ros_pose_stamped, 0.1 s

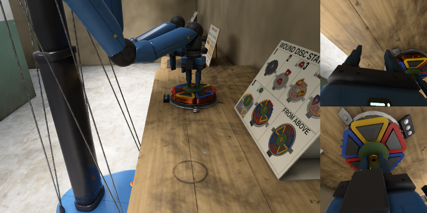R 428 133 73, 0 0 -100, -96 30 0, 31. L 335 330 88, 0 0 -100, 81 -59 0, 66. Base. Camera 506 -865 420, -21 89 -41, 98 20 -6
right_pose: {position: {x: 0.4280, y: 0.1329, z: 0.0733}, orientation: {x: 0.594, y: -0.805, z: 0.000, w: 0.001}}
right_gripper: {position: 0.0306}
left_pose: {position: {x: 0.3351, y: 0.3302, z: 0.0880}, orientation: {x: 0.891, y: 0.454, z: 0.000, w: 0.001}}
left_gripper: {position: 0.0660}
base: {forward: 0.0000, left: 0.0000, turn_left: 0.000}

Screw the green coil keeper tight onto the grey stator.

right_pose: {position: {x: 0.4278, y: 0.1324, z: 0.0720}, orientation: {x: 0.517, y: -0.856, z: 0.000, w: 0.001}}
right_gripper: {position: 0.0456}
left_pose: {position: {x: 0.3353, y: 0.3299, z: 0.0880}, orientation: {x: 0.891, y: 0.454, z: 0.000, w: 0.000}}
base: {forward: 0.0000, left: 0.0001, turn_left: 0.000}
